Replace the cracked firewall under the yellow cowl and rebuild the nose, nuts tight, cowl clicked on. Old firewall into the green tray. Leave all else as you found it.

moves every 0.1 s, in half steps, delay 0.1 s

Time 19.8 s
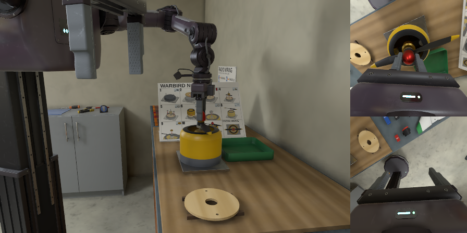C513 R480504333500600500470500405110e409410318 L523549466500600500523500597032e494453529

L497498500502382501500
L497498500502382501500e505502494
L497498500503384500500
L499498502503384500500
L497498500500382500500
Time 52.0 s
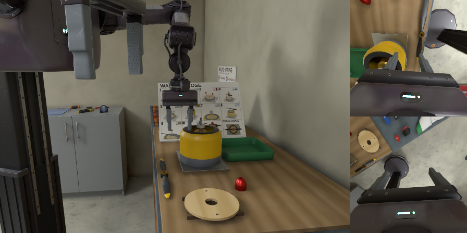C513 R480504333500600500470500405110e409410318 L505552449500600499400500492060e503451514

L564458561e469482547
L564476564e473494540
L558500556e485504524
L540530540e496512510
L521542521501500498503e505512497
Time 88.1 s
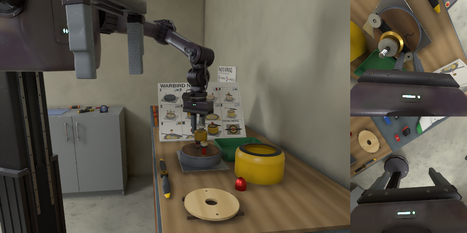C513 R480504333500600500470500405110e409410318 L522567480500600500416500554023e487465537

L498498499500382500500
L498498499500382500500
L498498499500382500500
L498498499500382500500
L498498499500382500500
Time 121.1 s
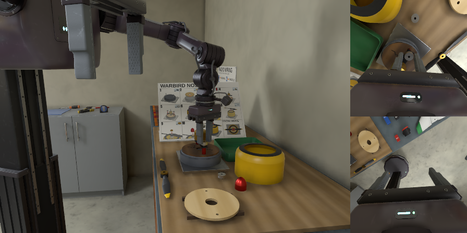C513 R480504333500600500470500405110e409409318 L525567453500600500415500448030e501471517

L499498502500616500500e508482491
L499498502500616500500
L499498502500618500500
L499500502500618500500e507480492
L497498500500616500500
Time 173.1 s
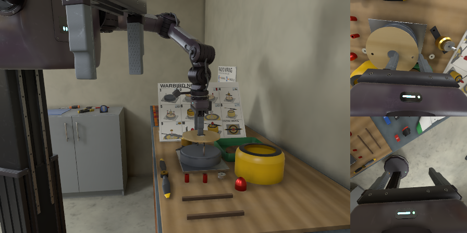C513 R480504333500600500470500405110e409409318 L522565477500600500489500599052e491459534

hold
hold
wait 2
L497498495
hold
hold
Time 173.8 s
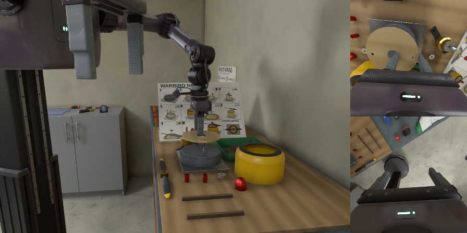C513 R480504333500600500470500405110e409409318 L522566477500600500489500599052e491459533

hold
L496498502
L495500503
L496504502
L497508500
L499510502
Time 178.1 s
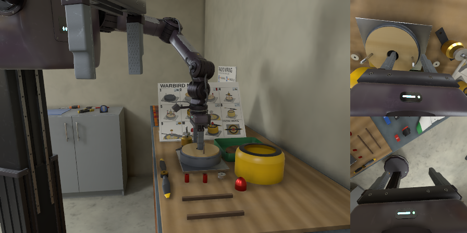C513 R480504333500600500470500405110e409409318 L522579477500600500488500599069e493465530

L498492499
L497478500
L497454500
L497430500e491472513
L497428482500484500493e502470501
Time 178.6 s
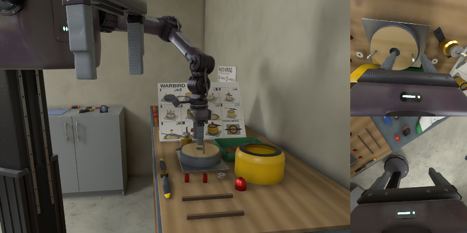C513 R480504333500600500470500405110e409409318 L522572477500600500488500599069e492463532

L498444448500454500500
L500472418502428501484
L500504402502414501500
L500522394500408500475
L498524392500404500500
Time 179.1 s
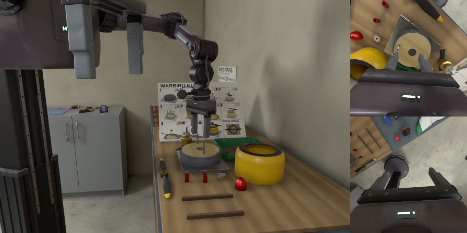C513 R480504333500600500470500405110e410409318 L522564458500600500437500577047e499461523

L496524395500404500491e537534405
L496524395498406499500
L498528405498416499495
L499536425500430500500
L498540453500454500500
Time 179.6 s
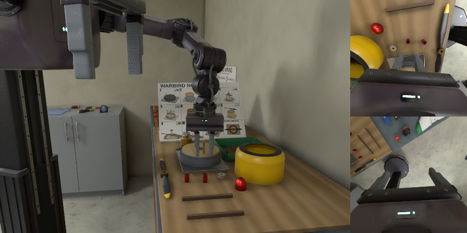C513 R480504333500600500470500405110e409409318 L522570432500600500401500510030e508471498

L499540480
L500532500498496499500
L499522504
L499514504
hold
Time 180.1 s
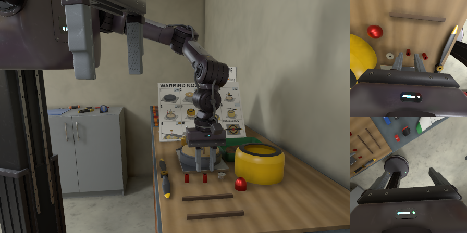C513 R480504333500600500470500405110e409409318 L522581426500600500401500489030e507478490

hold
hold
hold
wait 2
L499498504
hold
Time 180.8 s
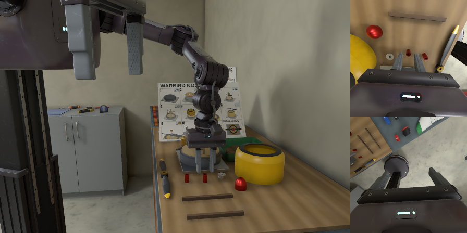C513 R480504333500600500470500405110e409410318 L522581426500600500401500489030e507479490

L497498503
hold
hold
L499510502
L499522502
L499528502499500502500
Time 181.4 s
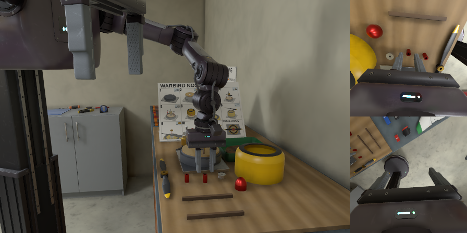C513 R480504333500600500470500405110e409409318 L522582426500600500401500489030e507479491

L497528503
L497522503
L499514502e501502487
L499508502
hold
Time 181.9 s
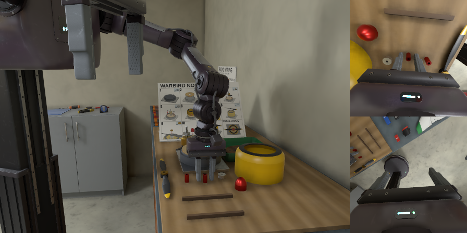C513 R480504333500600500470500405110e409410318 L522589426499600500401499489030e506482489

hold
L497498503500500500470
hold
hold
hold
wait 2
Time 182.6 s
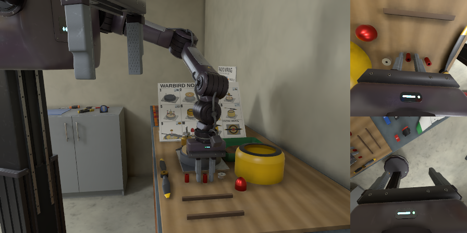C513 R480504333500600500470500405110e409410318 L522589426499600500401499489021e506482488

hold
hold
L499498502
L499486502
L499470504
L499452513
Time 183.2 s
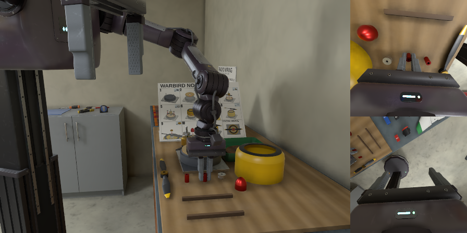C513 R480504333500600500470500405110e409410318 L522587426499600500401499489013e507481489

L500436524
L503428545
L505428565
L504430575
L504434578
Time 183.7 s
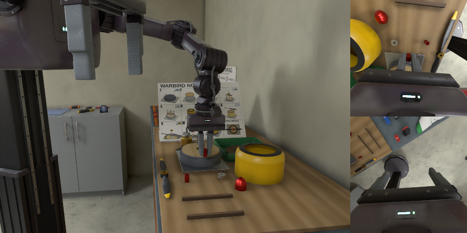C513 R480504333500600500470500405110e409410318 L524569437500600499401500489014e507473501

L504440572e482458564
L503452564e481466552
L503488542
L500522521
L499528507
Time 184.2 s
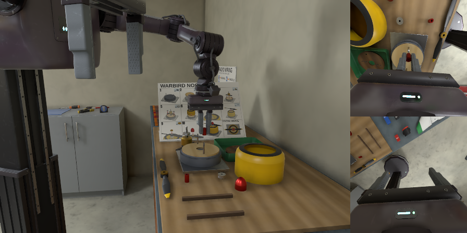C513 R480504333500600500470500405110e409409318 L525559453499600500401499489013e501465518

L499520502
L497514500
L497510500
L497504500
hold
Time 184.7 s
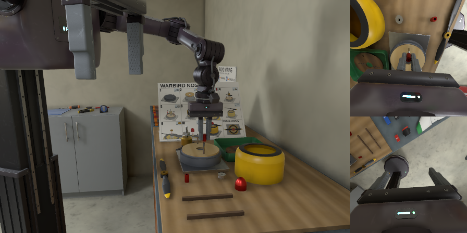C513 R480504333500600500470500405110e409409318 L525564453499600500401499489013e501467517

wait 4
L497498500
hold
hold
L497504500501500498500
L497508500
L499508502
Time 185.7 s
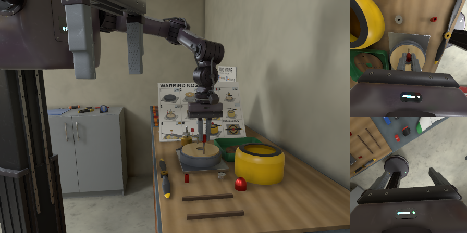C513 R480504333500600500470500405110e409409318 L524565453500600500401500489013e502467517

L499508502
L499512502
L499516502
L497516500
L497512500
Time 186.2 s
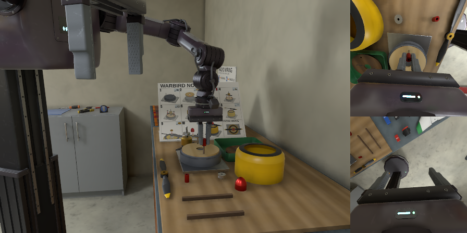C513 R480504333500600500470500405110e409409318 L525569453500600500401500489013e502469516

L499506502
hold
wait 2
L497506500
L497516500
L499522502
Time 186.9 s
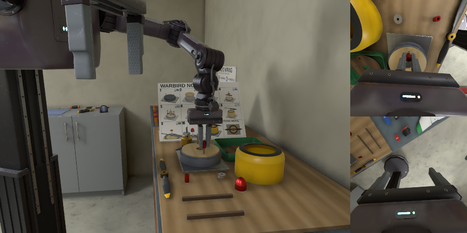C513 R480504333500600500470500405110e409409318 L525571453500600500401500489013e502470516

L499522502
L499516502
L499510502498500499517
hold
L499502502
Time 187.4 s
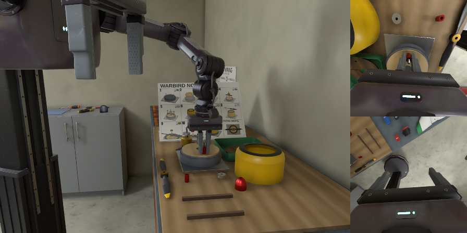C513 R480504333500600500470500405110e409409318 L525576453500600500401500489013e502473515

hold
L497496500
L497484500
L499472502
L496452502
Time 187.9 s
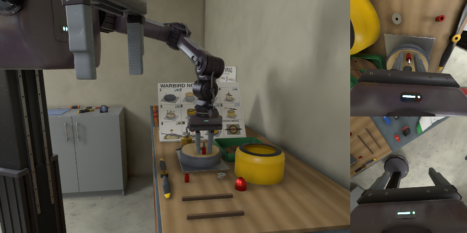C513 R480504333500600500470500405110e409409318 L525575453500600500401500489030e502472515

L494438498
L483446474e512476484
L467468450
L457500431
L452526424
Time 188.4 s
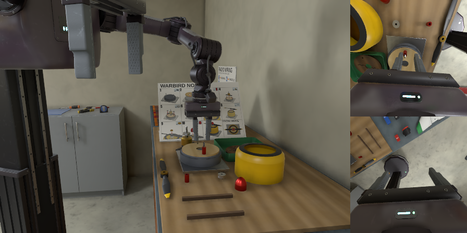C513 R480504333500600500470500405110e409409318 L521563447500600500401500489030e503467514

L451538425
L454540431
L464542450
L478544470
L489540488
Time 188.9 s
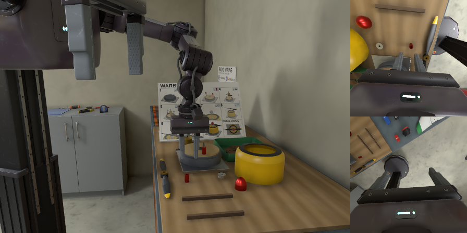C513 R480504333500600500470500405110e409409318 L510573428500600500401500489030e507476497

L496532499
L499524502e499508489
L499516502e501502490
L499506502
hold
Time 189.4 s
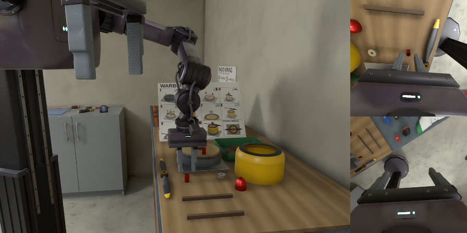C513 R480504333500600500470500405110e409409318 L508581426500600500401500489030e507480493

hold
hold
hold
L499510504
L499520504
L499526504
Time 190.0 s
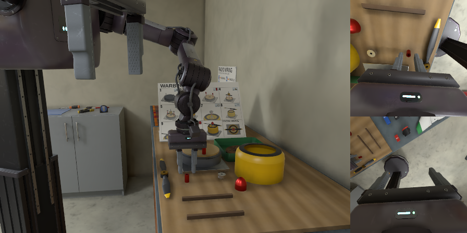C513 R480504333500600500470500405110e409409318 L508583427500600500401500489030e506480493

L500526503
L499522502
L497514503
hold
L499502502
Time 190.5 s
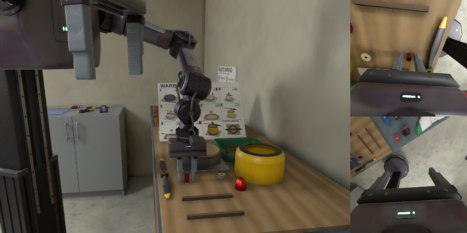C513 R480504333500600500470500405110e409409318 L509589427500600500401500489030e506483492

L499500502500498500470
hold
L499498502500500500500
hold
hold
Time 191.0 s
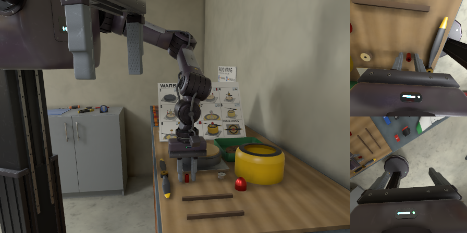C513 R480504333500600500470500405110e409409318 L509589427500600500401500489027e505483492

hold
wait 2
L499496502
L499486502
L499470504
L501452514
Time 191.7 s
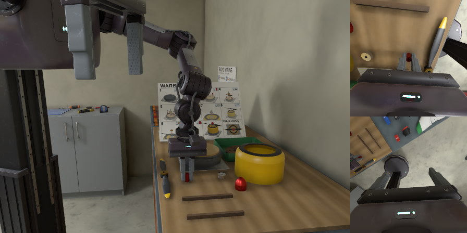C513 R480504333500600500470500405110e409409318 L509588427500600500401500489013e506483492

L505438528
L511438555
L517446578e492458573
L520452589e484458579
L519454594e476462580
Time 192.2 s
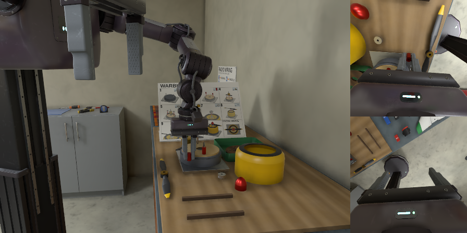C513 R480504333500600500470500405110e409409318 L511574435500600500401500489013e505474505

L521456595
L521458592
L521460592
L521464592
L520470589
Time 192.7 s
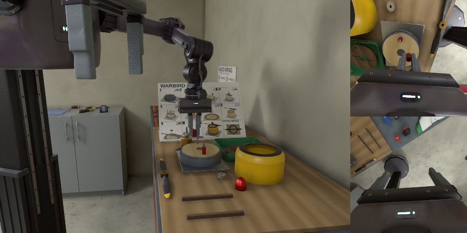C513 R480504333500600500470500405110e409409318 L517561463500600500401500489013e495465528

L517480578
L511504552
L506528524
L501530508
L498520499
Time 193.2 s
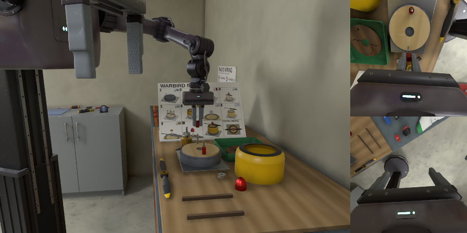C513 R480504333500600500470500405110e410409318 L521559480500600500401500489013e486463538

L498514499
L497510500
hold
L497500500
L497500500
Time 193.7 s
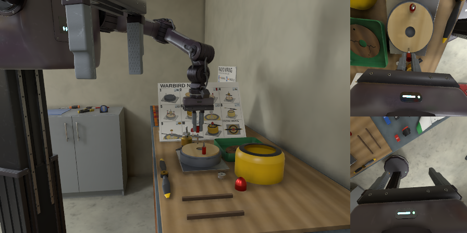C513 R480504333500600500470500405110e409409318 L521564480500600500401500489013e486464538

hold
hold
hold
L498500499
L498504499
L497506500
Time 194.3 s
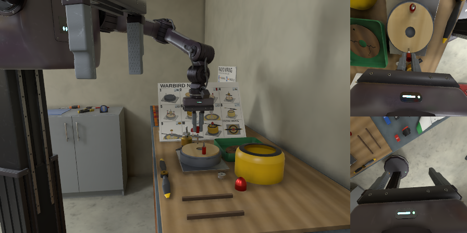C513 R480504333500600500470500405110e410409318 L522564480500600500401500489013e486464537

L497508500
L497510500e508496494
L497512500
L498514499
L497514500
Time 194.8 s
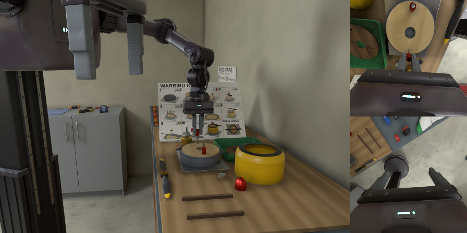C513 R480504333500600500470500405110e409410318 L521568480500600500401500489013e487464537

L497512500
L499506502
hold
hold
hold
L497508500
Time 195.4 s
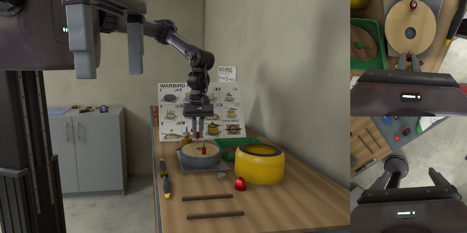C513 R480504333500600500470500405110e409410318 L522570480500600500401500489013e488465536

L497516500
L497522500
L497522500
L497516500
L497510500500500500517
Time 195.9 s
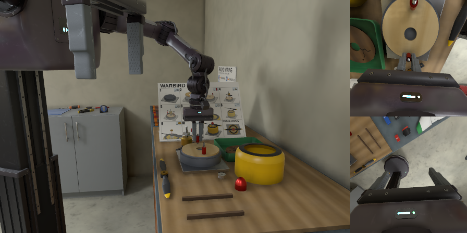C513 R480504333500600500470500405110e409410318 L521575480500600500401500489013e489467535

hold
hold
L497500500
hold
hold
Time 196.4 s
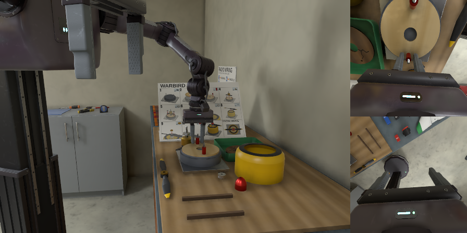C513 R480504333500600500470500405110e409410318 L521576480500600500401500489030e489468534

L500496500
L500484500
L497468500
L495446503500504500500
L494428513500510500514
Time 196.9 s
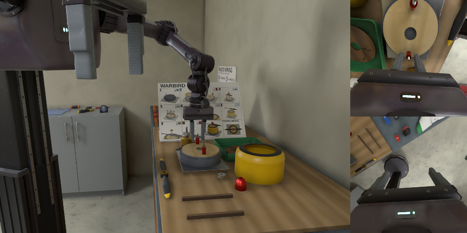C513 R480504333500600500470500405110e409410318 L521571480500600500401500489030e488467535

L484432542500534500500
L474448573500558500528
L467464593500572500500
L465476595500576500524
L469494582500568500500
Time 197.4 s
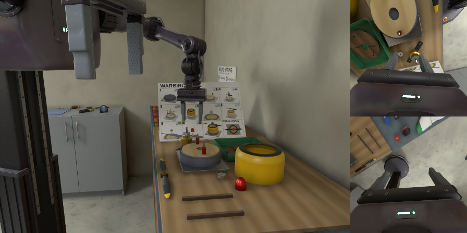C513 R480504333500600500470500405110e409410318 L516557497500600500406500535064e473461547

L477512563500552500500
L488526535502528501500
L496532510502510501500
L498526499
L497518497
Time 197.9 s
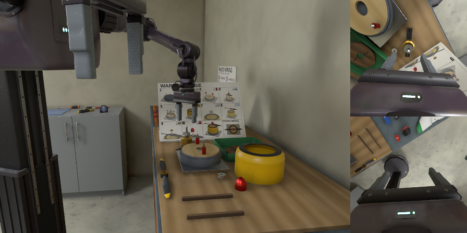C513 R480504333500600500470500405110e410410318 L512562508499600500422500563066e463460553

hold
hold
L497498500
hold
hold
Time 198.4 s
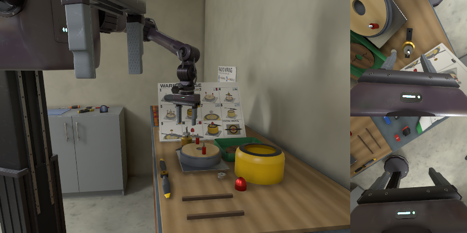C513 R480504333500600500470500405110e409410318 L512564508500600500422500562066e464461552

hold
hold
hold
L497498497
hold
hold
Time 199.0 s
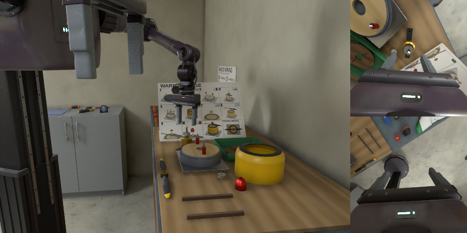C513 R480504333500600500470500405110e409410318 L512564508500600500422500562066e464461552

hold
L497510500
L499524502
L499540502
L497554500
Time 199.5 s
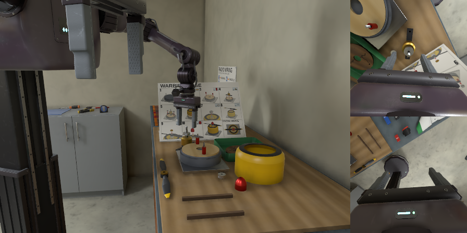C513 R480504333500600500470500405110e409410318 L512568508500600500422500562066e465461552

L497560500e532508485
L497558500e530510484
L498546499500500497500e526510485
L496534499
L500520497
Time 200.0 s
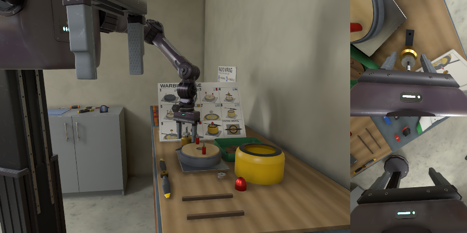C513 R480504333500600500470500405110e410409318 L512583508500600500422500562066e472464548

L497514500
L497506500
hold
hold
L498498499500500500464
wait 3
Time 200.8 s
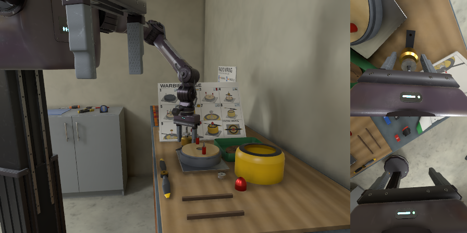C513 R480504333500600500470500405110e410409318 L512586508500600500422500562066e474465547

hold
hold
hold
hold
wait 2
L497486500
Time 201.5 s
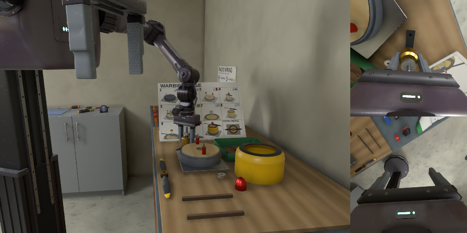C513 R480504333500600500470500405110e410409318 L512586508500600500422500562047e474465547

L498468499500498500500
L502446489500494500500
L503432476500486500500
L509430450500474500500
L516434427500462500500
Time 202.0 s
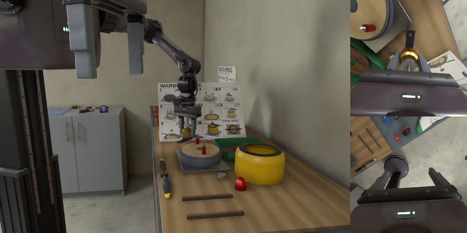C513 R480504333500600500470500405110e410409318 L513574504500600500417500556047e470463549

L521440415500456500500
L521444412500454500500
L521446409500452500500
L521450409500452500500e567492444
L518458415500454500500
